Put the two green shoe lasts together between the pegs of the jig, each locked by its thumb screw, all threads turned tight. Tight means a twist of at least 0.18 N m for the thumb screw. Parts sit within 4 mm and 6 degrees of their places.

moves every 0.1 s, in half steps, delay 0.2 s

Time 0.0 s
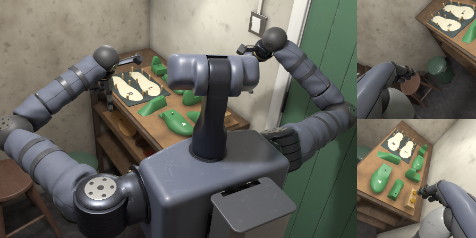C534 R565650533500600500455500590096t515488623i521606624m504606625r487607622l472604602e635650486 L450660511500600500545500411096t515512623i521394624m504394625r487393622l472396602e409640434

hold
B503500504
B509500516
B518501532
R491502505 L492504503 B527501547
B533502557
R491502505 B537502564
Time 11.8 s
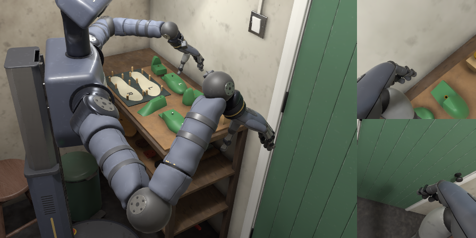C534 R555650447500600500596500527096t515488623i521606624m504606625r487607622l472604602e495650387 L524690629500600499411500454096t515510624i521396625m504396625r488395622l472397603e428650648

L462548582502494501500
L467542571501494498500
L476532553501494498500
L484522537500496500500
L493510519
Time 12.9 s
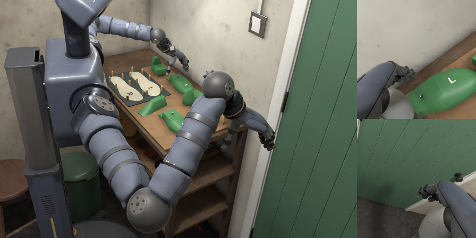C534 R555650447500600500596500527096t515488623i521606624m504606625r487607622l472604602e495650387 L511707657500600500416500446096t515510624i521396625m504396625r488395622l472397603e411646648

L519488494500498500500
L532504489
L534512490
L526514493
L513508495
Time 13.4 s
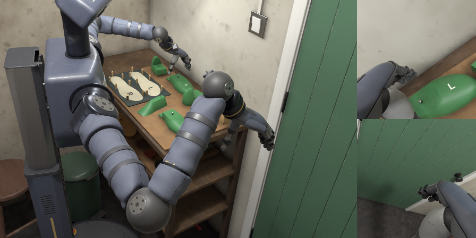C534 R555650447500600500596500527096t515488623i521606624m504606625r487607622l472604602e495650387 L515705656500600500416500445096t515510624i521396625m504396625r488395622l472397603e414648648

hold
hold
hold
L500516500500498500500e502496501
L500532500
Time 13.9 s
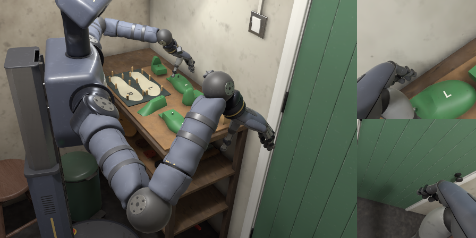C534 R555650447500600500596500527096t515488623i521606624m504606625r487607622l472604602e495650387 L519707655500600500416500445096t515510624i521396625m504396625r488395622l472397603e418650648

L500548500
L498560499t500494501i500504501m500504500r500504500l500501501
L500556500t500493501i500505501m500505500r500505500l500506503
L500544500t500493500i500505500m500505500r500505500l500503502
L500528500i500504500m500505500r500505500l500504502
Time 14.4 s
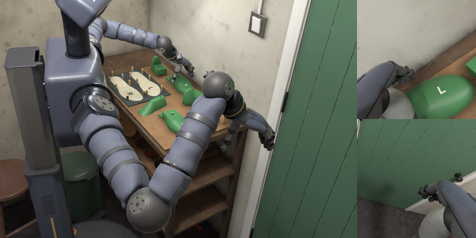C534 R555650447500600500596500527096t515488623i521606624m504606625r487607622l472604602e495650387 L519717655500600500417500445096t515509624i521397625m504396625r488396622l472397603e419651648

L500516500t499500500i500499500m500501500
Lt500494501i500501500m500501500r500505500l500502501
Lt500499501i500502500m500502500r500501500l500499500
L500500500t500495500i500501500m500501500r500503500l500502501
Lt501483501i500507501m500505500
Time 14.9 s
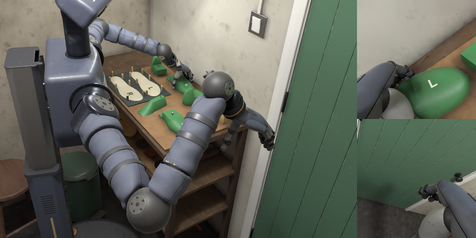C534 R555650447500600500596500527096t515488623i521606624m504606625r487607622l472604602e495650387 L519724655500600500417500445087t515503624i521401626m504402625r488403622l472404606e420654648

Lt501469499i500514502m500507500
Lt502465498i499519502m500510500
Lt502468498i499520502
Lt502468497i499523502m500511500r500505500l500501500
hold
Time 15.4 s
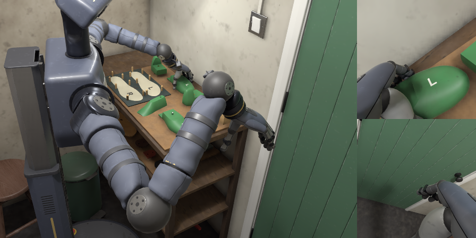C534 R555650447500600500596500527096t515488623i521606624m504606625r487607622l472604602e495650387 L519724655500600500417500445079t515497625i521401625m504404625r488406621l472406607e420654648

Lr500505500
hold
hold
L500490500
L497478501
L489458499
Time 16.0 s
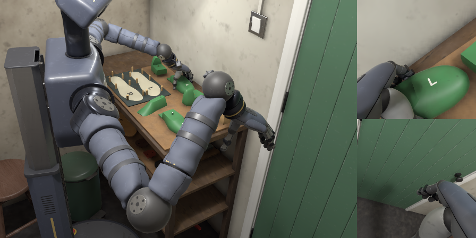C534 R555650447500600500596500527096t515488623i521606624m504606625r487607622l472604602e495650387 L519724655500600500417500445079t515497625i521402626m504405625r488408621l472407607e420654648

L472446497
L440448495t500467497r500505500
L410460493
L393478492500502500500
L388492492
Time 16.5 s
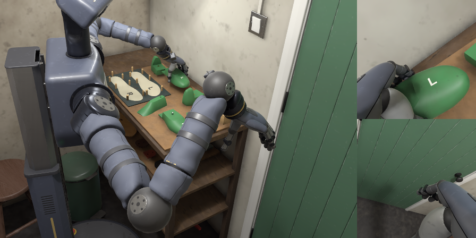C534 R555650447500600500596500527096t515488623i521606624m504606625r487607622l472604602e495650387 L509713654500600500417500445079t515497625i521402626m504405625r487408621l472407607e412648648

L398502494r500503500e418448468
L414508493
L438508494
L457506497
L479502498
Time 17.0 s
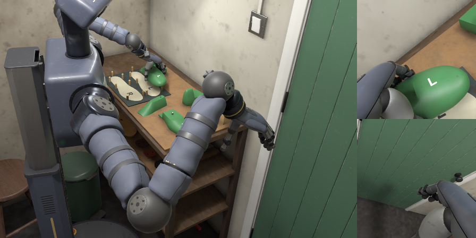C534 R555650447500600500596500527096t515488623i521606624m504606625r487607622l472604602e495650387 L482713652500600500416500445079t515497625i520402626m504405625r487408621l472407607e389632641

hold
hold
L500498500
L498500499
L495508497502502501500
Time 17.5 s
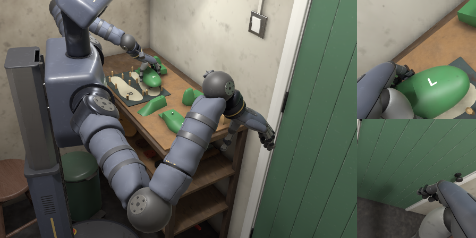C534 R555650447500600500596500527096t515488623i521606624m504606625r487607622l472604602e495650387 L478714652500600500416500445079t515497625i520402626m504405625r487408621l472407607e385629638

L494516495t499467497r501504501
L496522496501502498500
L497524496
L500522500
L500520500
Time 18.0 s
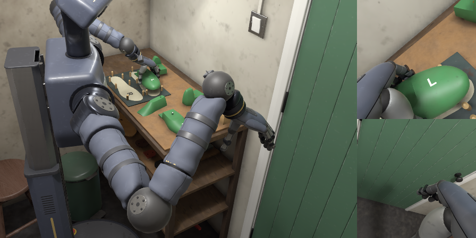C534 R555650447500600500596500527096t515488623i521606624m504606625r487607622l472604602e495650387 L477717651500600500416500446079t514497625i521402626m504405625r488408622l472407607e386630639

L500514500
L500508500
L500506500
L501506498
hold
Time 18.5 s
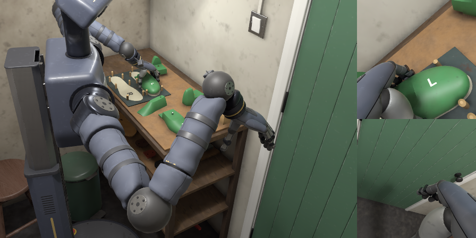C534 R555650447500600500596500527096t515488623i521606624m504606625r487607622l472604602e495650387 L477723651501600501416501446079t514497625i521402626m504405625r488408622l472407607e387632640

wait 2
L497506501t501483500i500511501m500505500r500502500
Lt499500500i500500501m500500501r500500501
Lt500501500i500498500m500498500r500498500l500498500
Lt500502500i500497500m500497500r500497500
Lt500503500i500497499m500496500r500496500l500496499
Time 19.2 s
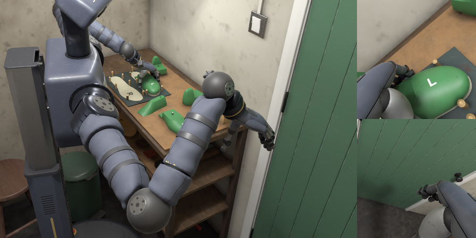C534 R555650447500600500596500527096t515488623i521606624m504606625r487607622l472604602e495650387 L477723651501600501416501446082t514499625i521401626m504404626r488407622l472407607e388632640

L500506500t500508500i500495499m500493500r500492500l500493497
Lt501509499m500493500r500493500l500491496
Lt502509499i500496499m500493500r500495499l500494497
Lt502506498i500499500m500495500r500498499
Li500502501
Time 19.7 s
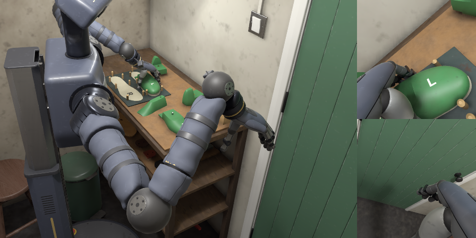C534 R555650447500600500596500527096t515488623i521606624m504606625r487607622l472604602e495650387 L477723651501600501416501446096t514508624i521396625m504398625r488398622l472398604e388632640

L499496502t500498501i500501501m500499500r500499500l500501501
L499480502i500502501m500501500
L503460508t500491502i500507501m500509500r500505500l500506503
L506442519m500511500r500505500l500507504
L513436542499504502500m500505500r500505500
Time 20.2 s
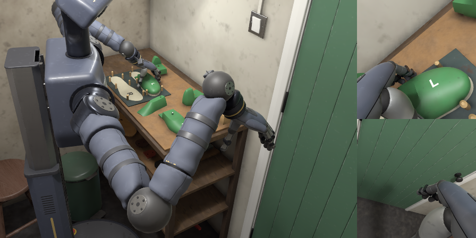C534 R555650447500600500596500527096t515488623i521606624m504606625r487607622l472604602e495650387 L477720652501600501416501446096t515510624i521397625m504396625r488397622l472398604e387631640

L523442567499506502500t500498500i500503499m500504500r500505500l500502501
L529452586500506500500i500503499l500501500e513510509
L532462594498508499500t500502500i500501500m501500500
L531472591498508499500t500495501i500503501m500503500
L527482580500506500500t500499499i500501500m500501500r500501500
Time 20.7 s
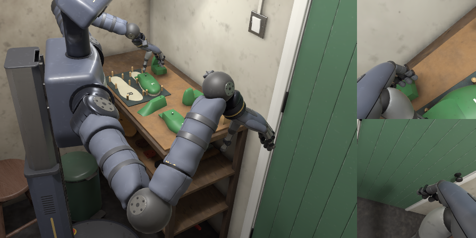C534 R555650447500600500596500527096t515488623i521606624m504606625r487607622l472604602e495650387 L483705668500600500413500450082t515503625i521406625m504406625r488405621l472406607e387629639

L522488564502506501500
L516492548
L510496529501502498500t499500500i500501500m500501500
Lt500498500i501500500m500499500
Lm500499500
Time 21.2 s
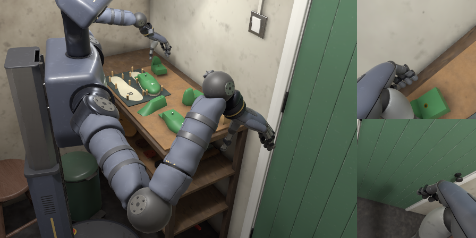C534 R555650447500600500596500527096t515488623i521606624m504606625r487607622l472604602e495650387 L489701687500600500411500454080t515502624i521407625m504407625r488406621l473409608e396636644

Lt500498500i500499500m500499500
L500500500
L500508500m500501500
L498524499
L498544499
